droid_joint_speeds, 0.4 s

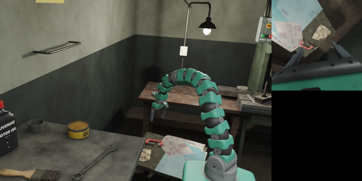R joints -57 11 13 19 -21 21 0, 455 412 753, 4 11 -99, -77 64 4, 96. Torso joints 63. Camera -1177 220 1526, 92 20 -33, 23 -97 5

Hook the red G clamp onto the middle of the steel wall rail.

[-0.10, 0.18, 0.18, -0.14, 0.03, -0.04, -0.87, 0.13, 0.000]
